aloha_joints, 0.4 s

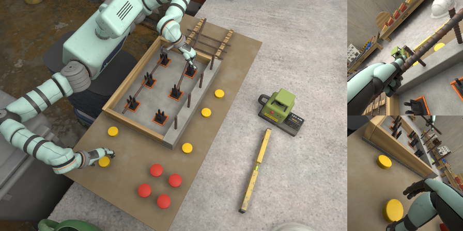R joints 132 134 -105 110 156 -86 -39, 437 -452 240, 1 0 -100, 50 87 0, 66, tips 12 0 105, 18 78 106, 3 78 106. L joints 150 61 -92 115 125 -108 136, 549 80 341, -5 -1 -100, -95 -29 5, 0, tips 54 -81 67, 19 -38 48, 4 -39 47. Torso joints 31. Base. Camera 844 -593 1217, -22 41 -88, 88 48 0
[2.625, 1.060, -1.608, 2.012, 2.181, -1.893, 2.368, 0.00, 0.054, -0.081, 0.067, 0.019, -0.038, 0.048, 0.004, -0.039, 0.047, 2.307, 2.335, -1.832, 1.913, 2.720, -1.493, -0.674, 0.82, 0.012, 0.000, 0.105, 0.018, 0.078, 0.106, 0.003, 0.078, 0.106, 0.031, 0.000, 0.000, 0.000]

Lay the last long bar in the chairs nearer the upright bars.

[2.559, 0.799, -1.567, 1.929, 2.054, -1.790, 2.355, 0.00, 0.053, -0.081, 0.067, 0.019, -0.040, 0.047, 0.004, -0.040, 0.044, 2.307, 2.336, -1.832, 1.914, 2.720, -1.493, -0.674, 0.82, 0.012, 0.000, 0.105, 0.018, 0.078, 0.106, 0.003, 0.078, 0.105, 0.032, 0.000, 0.000, 0.000]
